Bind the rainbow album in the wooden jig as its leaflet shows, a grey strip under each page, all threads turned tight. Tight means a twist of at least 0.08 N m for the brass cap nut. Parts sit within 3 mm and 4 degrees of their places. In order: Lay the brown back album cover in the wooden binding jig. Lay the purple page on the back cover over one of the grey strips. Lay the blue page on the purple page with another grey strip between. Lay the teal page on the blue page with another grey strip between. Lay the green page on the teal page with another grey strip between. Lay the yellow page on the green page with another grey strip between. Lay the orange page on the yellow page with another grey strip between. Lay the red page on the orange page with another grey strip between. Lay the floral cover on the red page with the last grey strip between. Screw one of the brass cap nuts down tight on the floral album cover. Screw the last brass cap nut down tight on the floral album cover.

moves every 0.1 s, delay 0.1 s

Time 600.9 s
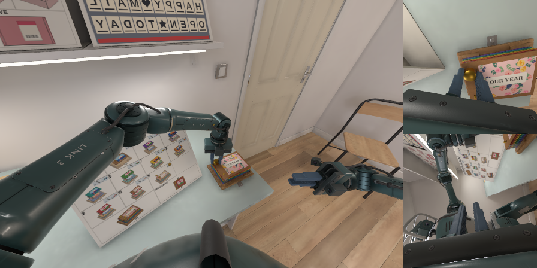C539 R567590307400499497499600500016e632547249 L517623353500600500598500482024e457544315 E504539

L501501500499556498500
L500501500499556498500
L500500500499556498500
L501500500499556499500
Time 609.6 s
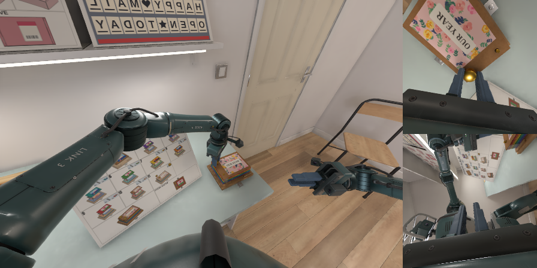C539 R567590307400499497499600500016e632547249 L517624353500600500433500426024e455548315 E504539

L500500499499557499500
L500500500499557499500
L500500500500556499500
L500500500500556498500
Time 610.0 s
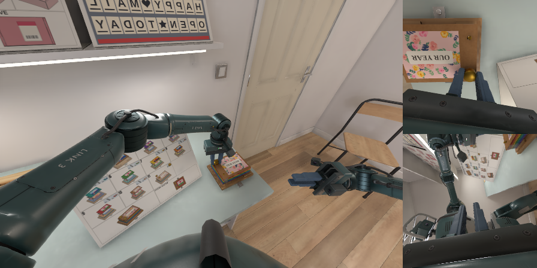C539 R567590307400499497499600500016e632547249 L517624353499600500400499500024e455549315 E504539

L500500500499556498500
L500500500499553499500e501498500
L500500500500534499500
L500500500500513499510
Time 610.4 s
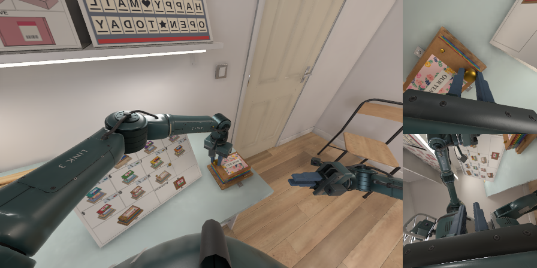C539 R567590307400499497499600500016e632547249 L517624353499600500428499570024e455549315 E504539

L500500500500502500505
hold
hold
L500500500500496500500
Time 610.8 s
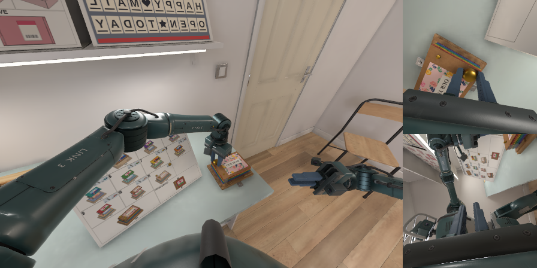C539 R567590307400499497499600500016e632547249 L517624353500600500432499573029e455549315 E504539

L500500500500477500500
L500500500500456500500
L500500500500446501500
L500500500500444501500
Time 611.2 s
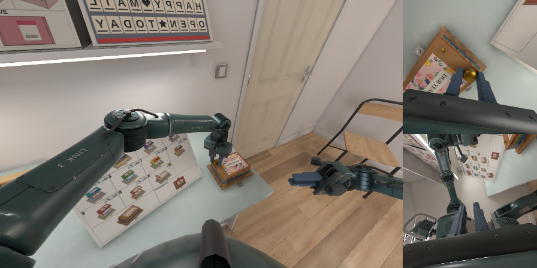C539 R567590307400499497499600500016e632547249 L517624353500600500408500538029e455548315 E504539

L501499500500444501500
L500500500501444501500
L500500500501443502500
L500500500500443501500
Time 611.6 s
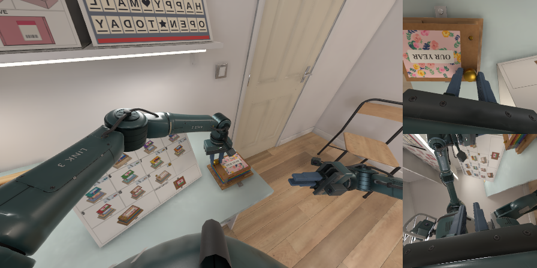C539 R567590307400499497499600500016e632547249 L517624353500600500409500458029e455548315 E504539

L500500500500443501500
L499500500500444501500
L500500500501444501500
L500500500501443502500
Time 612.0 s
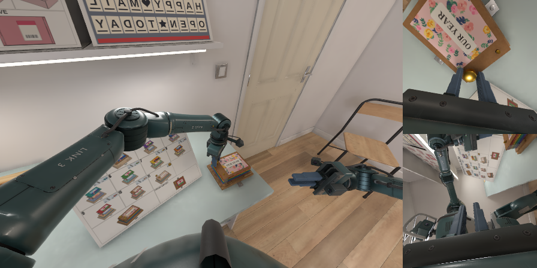C539 R567590307400499497499600500016e632547249 L517624353500600500470500405029e455547315 E504539

L500500500500444502500e502495499
L500499500500444501500
L500500500501443501500
L500500500501444501500
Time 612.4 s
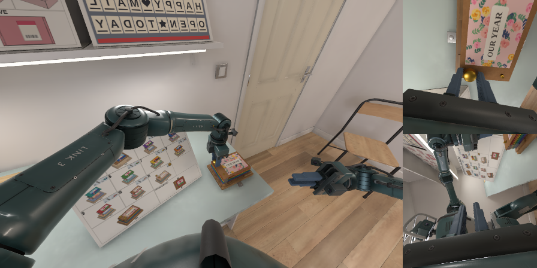C539 R567590307400499497499600500016e632547249 L517624353500600500550500413029e456546315 E504539

L500500500500444501500
L500500500500443501500
L500500500501444502500
L500500500501444502500
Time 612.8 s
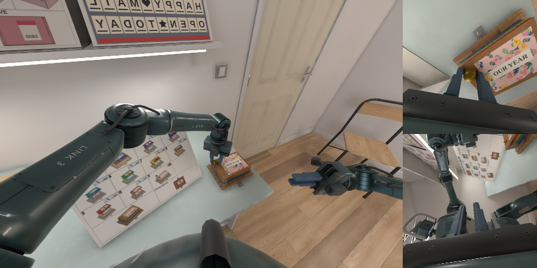C539 R567590307400499497499600500016e632547249 L517624353500600500595500468029e456545315 E504539

L500500500500444501500
L500500500500443501500
L500500500501443501500
L501500499501444501500
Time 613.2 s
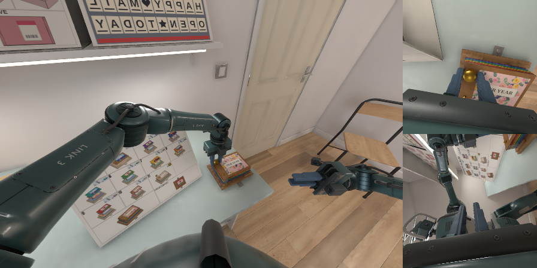C539 R567590307400499497499600500016e632547249 L517624353500600500582500557029e457544315 E504539

L500500500500444501500e505493500
L500500500500443501500
L500499500500443501500
L500500499500448501500
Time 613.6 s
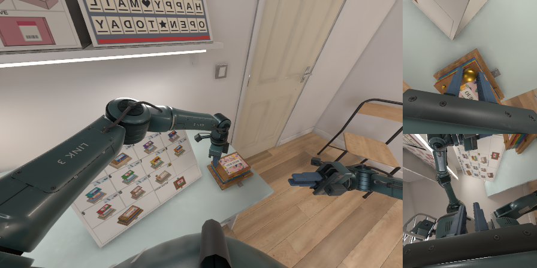C539 R567590307400499497499600500016e632547249 L517624353500600500513500599029e458541315 E504539

L500500501500467501500
L500500500500487501500
hold
L500500500500501500489
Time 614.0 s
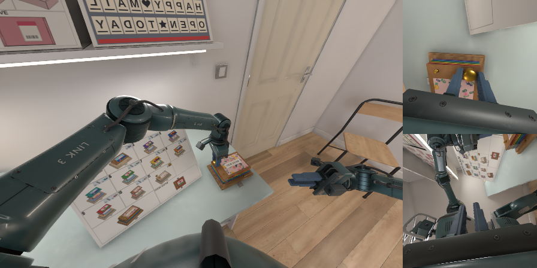C539 R567590307400499497499600500016e632547249 L517624353500600500473500596029e459541315 E504539

L500500500
hold
hold
L500500500500500500492
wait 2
L500500500500523499500
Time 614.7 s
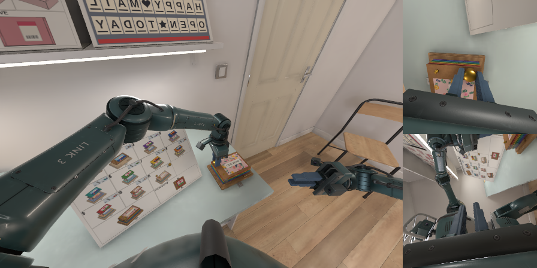C539 R567590307400499497499600500016e632547249 L517624353500600500474500596024e459541315 E504539

L500500500500546499500
L500500500499555499500
L500500500499556499500
L500500500499556498500
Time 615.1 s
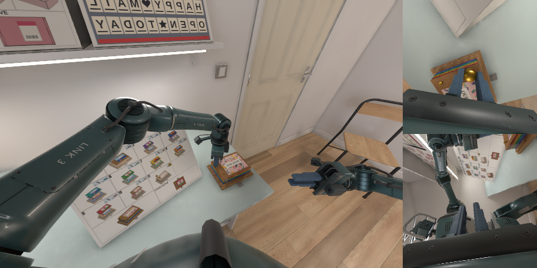C539 R567590307400499497499600500016e632547249 L517624353500600500526500597024e458542315 E504539

L500500500499557498500
L500500500499556499500
L500500500500556499500
L500500500500556499500
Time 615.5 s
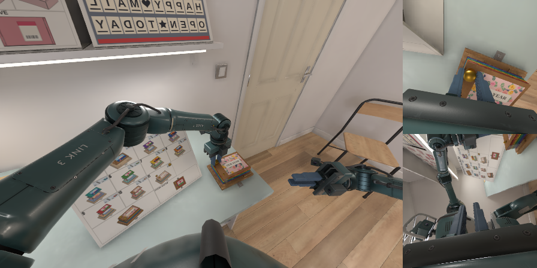C539 R567590307400499497499600500016e632547249 L517624353500600500593500537024e457544315 E504539

L500500500499557499500
L500500500499556498500
L500500500499556498500
L500500500500556498500
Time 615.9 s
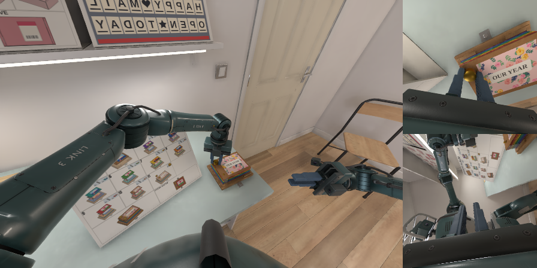C539 R567590307400499497499600500016e632547249 L517624353500600500590500457024e456546315 E504539

L500500500500557498500
L501500500499556498500
L501500500499556499500
L501500500499556499500
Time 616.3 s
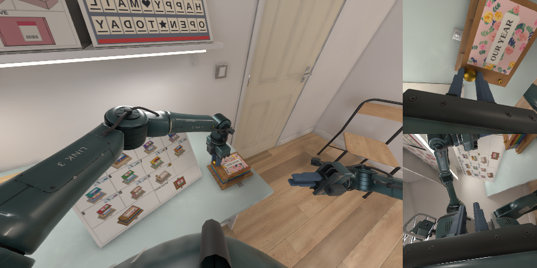C539 R567590307400499497499600500016e632547249 L517624353500600500530500404024e456547315 E504539

L500500500499557498500
L500500500499557498500e498498500
L500500500499556499500
L500500500499556499500
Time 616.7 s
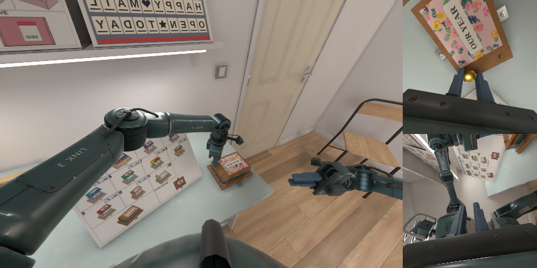C539 R567590307400499497499600500016e632547249 L517624353500600501449501414024e456547315 E504539

L500500500499556499500
L500500500499556499500
L500500499500557499500
L500500499500557499500
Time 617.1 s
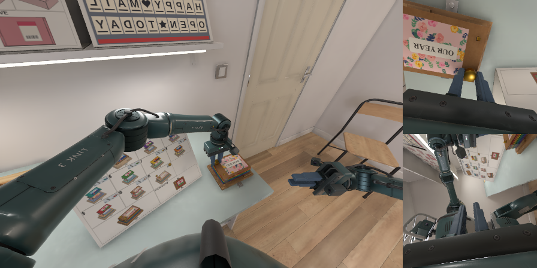C539 R567590307400499497499600500016e632547249 L517624353500600500405500468024e456548315 E504539

L500500500499556499500
L500500500499556499500
L500500500499553498500
L500500500500534499500
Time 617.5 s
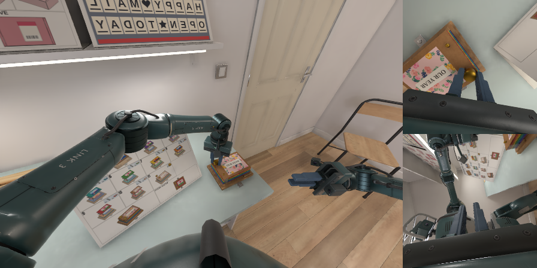C539 R567590307400499497499600500016e632547249 L517624353500600500418500557024e455549315 E504539

L500500500500513499510
L500500500500502500505
hold
hold
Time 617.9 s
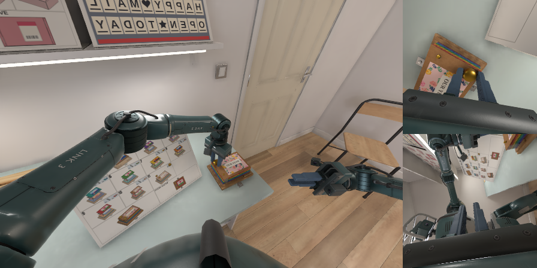C539 R567590307400499497499600500016e632547249 L517624353500600500431500573029e455550315 E504539

L500500500500496500500
L500500500500477500500
L500500500500456501500
L500500500500446501500
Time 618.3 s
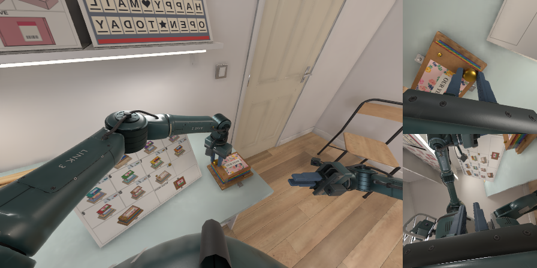C539 R567590307400499497499600500016e632547249 L517624353500600500417500555029e455550315 E504539

L500500500501444501500
L500500500501443501500
L500500500500443501500e501494500
L500500500500443501500
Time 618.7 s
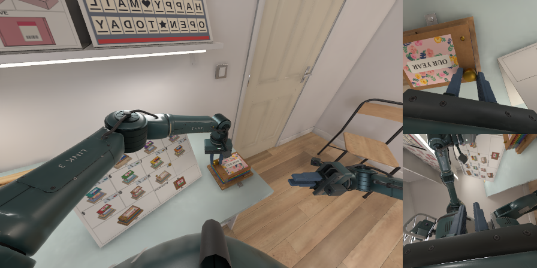C539 R567590307400499497499600500016e632547249 L517624353500600500403500476029e455548315 E504539

L500500500500444501500
L500500500501444501500
L500500501501444502500
L500500500500444501500
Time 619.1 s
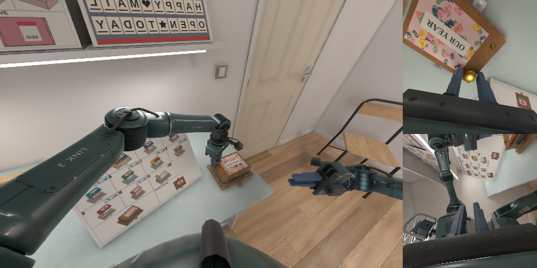C539 R567590307400499497499600500016e632547249 L517624353500600500452500412029e456547315 E504539

L500500500500443501500
L499500500500443501500
L500500500501444501500
L500500500501444502500
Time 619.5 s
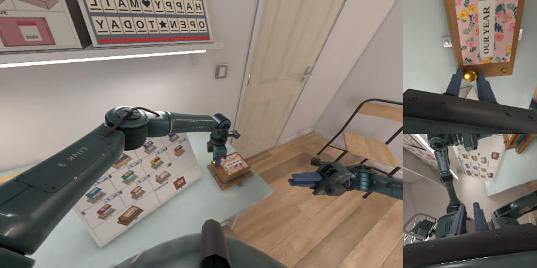C539 R567590307400499497499600500016e632547249 L517624353500600500522500403029e456547315 E504539

L500500500500444502500
L500500500500444501500
L500500500501444501500
L500500500501443501500
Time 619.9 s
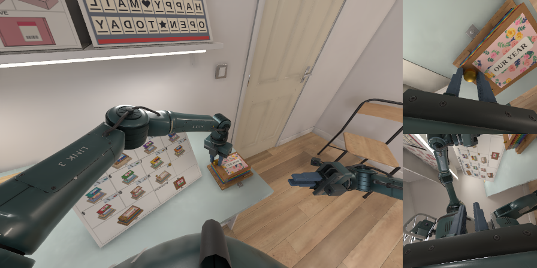C539 R567591307400499497499600500016e632547249 L517624353500600500587500450029e456546315 E504539

L500500499500443501500
L500500500500444501500
L500500500500444502500
L500500500500444502500e504493499
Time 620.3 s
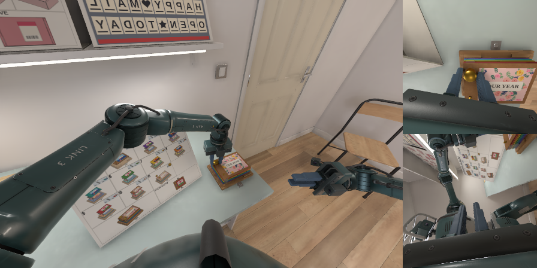C539 R567591307400499497499600500016e632547249 L517624353500600500595500531029e456545315 E504539

L500500500501444501500
L500499500501443501500
L500500500500443501500
L500500500500444501500
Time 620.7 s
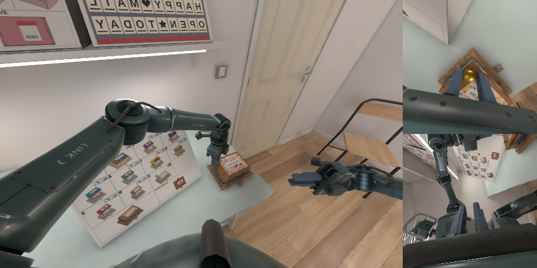C539 R567590307400499497499600500016e632547249 L517624353500600500532500595029e458542315 E504539

L500500500500448501500
L500500500500467501500
L500500500500487501500
hold
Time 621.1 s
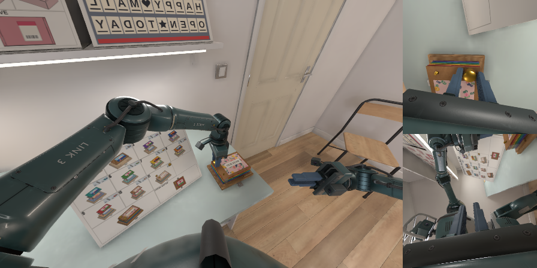C539 R567590307400499497499600500016e632547249 L517624353500600500473500596029e459541315 E504539

L500500500500500500489
hold
hold
hold
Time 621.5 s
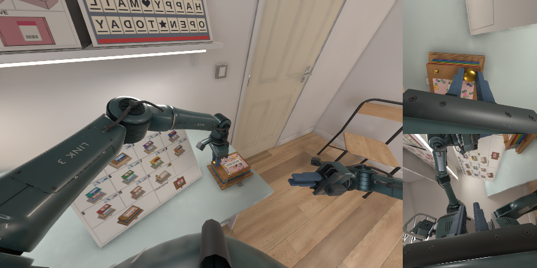C539 R567590307400499497499600500016e632547249 L517624353500600500472500596024e459541315 E504539

hold
L500500500500500500492
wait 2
L500500500500523499500
L500500500500546499500
L500500500499556499500
L500500500499556499500
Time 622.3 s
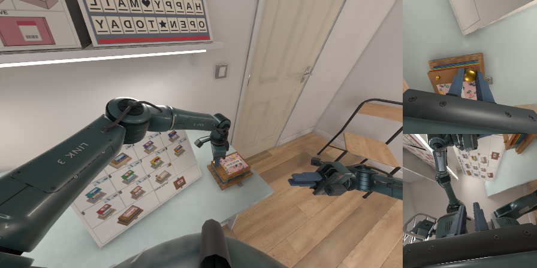C539 R567590307400499497499600500016e632547249 L517624353500600500515500599024e458542315 E504539

L500500500499557498500
L500500499499557498500
L500500499500557499500
L500500500500556499500
